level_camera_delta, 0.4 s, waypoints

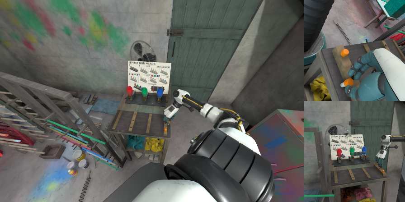R 132 675 448, 0 100 0, -85 0 -53, 18, tips 15 30 125, 23 63 125, 6 63 125, -10 40 67, -21 39 59. Base. Head -40 45. Camera 1538, 0 71 70, 100 0 0

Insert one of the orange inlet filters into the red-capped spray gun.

R500510500500500500500t500500500i500500500m500500500r500500500l500500499 B500500500
